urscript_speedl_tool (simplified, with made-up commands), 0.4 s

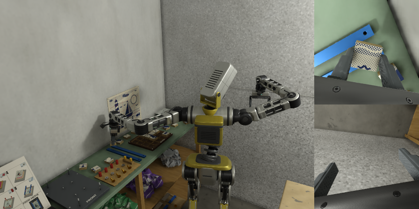R 716 684 1683, 0 100 0, -97 0 25, 110. L -378 857 1588, -16 99 -4, -25 0 97, 45. Base. Camera 920, -2 35 94, 100 6 0

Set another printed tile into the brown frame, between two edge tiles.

right: speedl(in_tool([0.000, 0.000, 0.000, 0.00, 0.00, 0.00]), a=5)
right: rq_move(0)
left: speedl(in_tool([-0.227, 0.137, -0.035, -0.28, 0.01, 1.80]), a=5)
left: rq_move(174)
set_base([0.000, 0.000, 0.000])
